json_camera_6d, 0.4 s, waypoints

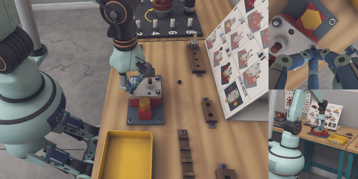R -11 -10 628, 7 69 72, -99 16 -5, 0, tips 0 -7 147, 7 4 146, -7 4 147. Base. Camera 1359, -7 -69 -72
{"arm": {"position": [-0.011, -0.010, 0.628], "rotation": [0.151, 0.710, -0.687, -0.986, 0.157, -0.055], "gripper": 0.000, "thumb": [0.000, -0.007, 0.147], "index": [0.007, 0.004, 0.146], "middle": [-0.007, 0.004, 0.147]}, "base": [0.000, 0.000, 0.000]}

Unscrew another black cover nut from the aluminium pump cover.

{"arm": {"position": [-0.010, 0.001, 0.639], "rotation": [0.656, 0.514, -0.552, -0.751, 0.515, -0.414], "gripper": 0.000, "thumb": [0.000, 0.001, 0.143], "index": [-0.002, -0.001, 0.141], "middle": [0.003, -0.001, 0.141]}, "base": [0.000, 0.000, 0.000]}
